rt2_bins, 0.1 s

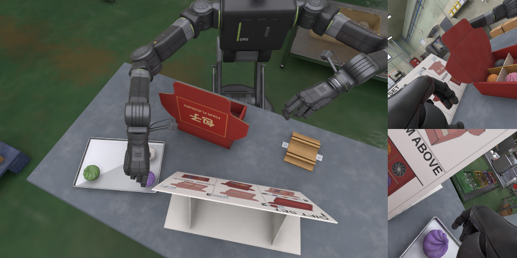R 720 -405 63, 1 -19 -98, 100 10 -1, 40, tips 15 9 124, 15 84 125, 6 44 74, -10 40 66, -21 39 59. L 546 77 162, 19 -37 -91, -40 82 -42, 31, tips 15 -24 124, 23 -69 125, 6 -70 125, -10 -40 66, -22 -39 59. Base. Camera 1025 -185 857, -52 -6 -85, -4 100 -5

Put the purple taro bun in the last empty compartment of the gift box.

0 128 128 128 128 128 128 147 128 128 128 128 128 128 128 128 128 128 128 128 128 128 128 128 128 128 128 128 128 174 128 128 128 128 128 128 128 128 128 128 128 128 128 128 128 128 128 128
